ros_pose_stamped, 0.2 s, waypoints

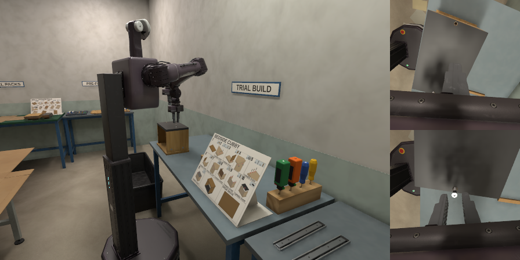R 376 98 256, 0 1 -100, 100 0 0, 22. L 445 294 367, 0 0 -100, 100 0 0, 0. Base. Camera -436 -1140 556, 61 76 -24, 78 -63 0
right_pose: {position: {x: 0.3759, y: 0.0979, z: 0.2558}, orientation: {x: -0.708, y: -0.707, z: -0.002, w: 0.004}}
right_gripper: {position: 0.0224}
left_pose: {position: {x: 0.4448, y: 0.2935, z: 0.3670}, orientation: {x: -0.708, y: -0.706, z: 0.000, w: 0.002}}
left_gripper: {position: 0.0000}
base: {forward: 0.0000, left: 0.0000, turn_left: 0.000}

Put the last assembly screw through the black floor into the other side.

right_pose: {position: {x: 0.3750, y: 0.0971, z: 0.2572}, orientation: {x: -0.707, y: -0.707, z: -0.002, w: 0.004}}
left_pose: {position: {x: 0.4448, y: 0.2932, z: 0.3668}, orientation: {x: -0.708, y: -0.706, z: 0.000, w: 0.002}}
base: {forward: 0.0001, left: 0.0000, turn_left: 0.000}
